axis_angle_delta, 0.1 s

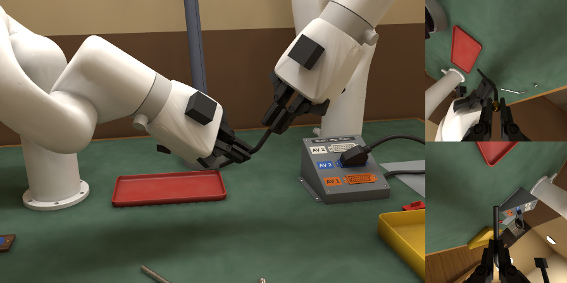R 286 -37 961, 5 81 -59, -65 47 59, 7. L 321 24 1020, -15 -53 -83, 88 31 -36, 11. Camera 891 -279 1214, -89 30 -35, 33 95 -2

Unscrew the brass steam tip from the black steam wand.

right position: 0.0 0.0 0.0; rotation: 0.49 -0.87 0.01 0.2; gripper: 0.0
left position: 0.0 0.1 0.1; rotation: 0.15 0.54 0.83 31.4; gripper: 0.0
